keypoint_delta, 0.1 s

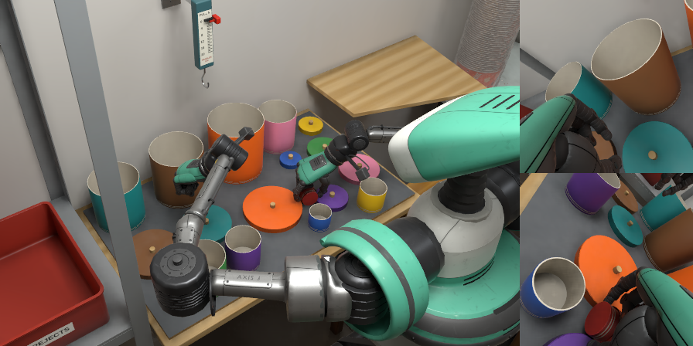R 158 1071 1059, -3 99 13, -96 0 -28, 31, tips 15 14 125, 16 76 125, 6 45 63, -10 43 56, -22 41 51. L -125 967 953, 0 100 0, 86 0 -51, 11, tips 15 -28 124, 15 -65 126, 6 -43 74, -10 -40 66, -22 -39 59. Base. Camera 1111, 2 68 73, 100 -3 0

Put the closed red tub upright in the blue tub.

R500500500507500503492500499t500497500i499509500m500500506r500498506l501498505 L500500500504500498496500502t500500500i500500500m500500499r500500500l500500500 B500500500
